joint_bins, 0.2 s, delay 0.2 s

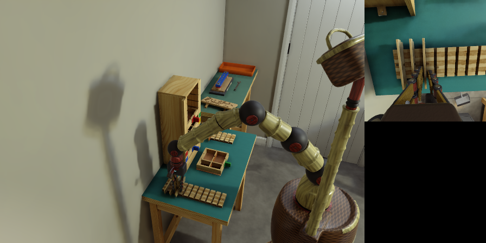R joints -28 40 6 83 0 50 102, 634 321 40, -1 -1 -100, -96 -28 1, 14. Torso joints 71. Base. Camera -131 1192 1268, 53 -64 -56, -78 -62 -3

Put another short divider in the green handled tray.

128 128 128 128 128 128 128 0 128 128 128 128
